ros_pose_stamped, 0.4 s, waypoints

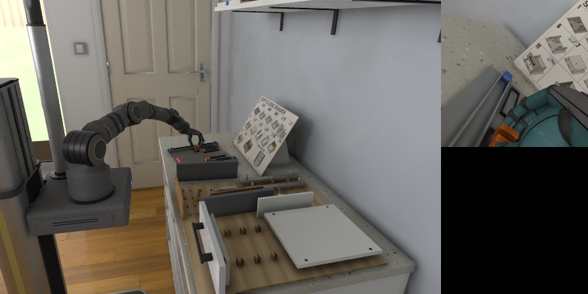R 481 515 34, 11 8 -99, 99 12 12, 17, tips 13 25 104, 21 53 105, 6 55 105. Base. Camera 269 -963 627, 21 90 -37, 98 -22 2
pose: {position: {x: 0.4811, y: 0.5146, z: 0.0342}, orientation: {x: 0.660, y: 0.749, z: 0.066, w: 0.015}}
gripper: {position: 0.0167}
thumb: {thumb_x: 0.0133, thumb_y: 0.0245, thumb_z: 0.1043}
index: {index_x: 0.0206, index_y: 0.0528, index_z: 0.1052}
middle: {middle_x: 0.0056, middle_y: 0.0548, middle_z: 0.1049}
base: {forward: 0.0000, left: 0.0000, turn_left: 0.000}

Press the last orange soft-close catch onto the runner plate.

pose: {position: {x: 0.4792, y: 0.5161, z: 0.0294}, orientation: {x: 0.660, y: 0.749, z: 0.067, w: 0.016}}
gripper: {position: 0.0020}
thumb: {thumb_x: 0.0156, thumb_y: 0.0466, thumb_z: 0.0962}
index: {index_x: 0.0186, index_y: 0.0413, index_z: 0.1012}
middle: {middle_x: 0.0046, middle_y: 0.0446, middle_z: 0.1001}
